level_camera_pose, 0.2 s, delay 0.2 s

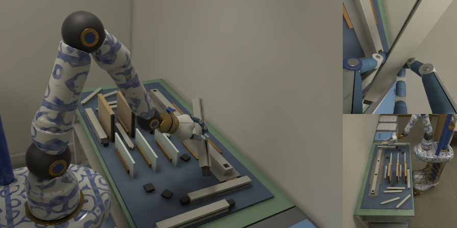R 170 613 903, 77 45 45, 62 -68 -38, 15, tips 0 -31 146, 4 6 147, -5 6 146. Base. Camera 818, 5 51 86, 100 -9 0
R542653476577545545562432462015t500500500i500500500m500500500 B500500500

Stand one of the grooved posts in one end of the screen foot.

R557650477586523545550459424031t500533484i465477462m534478463
